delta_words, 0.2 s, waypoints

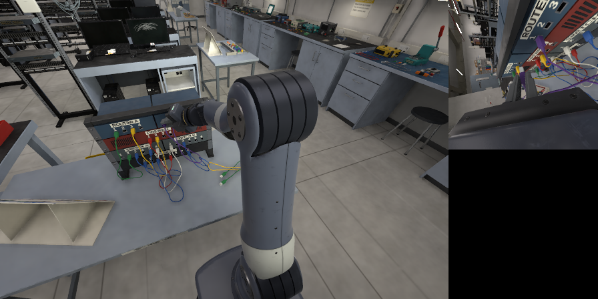R -226 405 549, -81 46 36, 53 83 15, 12. Base. Head -20 45. Camera 753, 0 71 71, 100 0 0

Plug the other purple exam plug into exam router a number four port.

R left 40 down 20 near 20 tipnear 2 cw 3 tipleft 16 close 12 B500501500 E501500
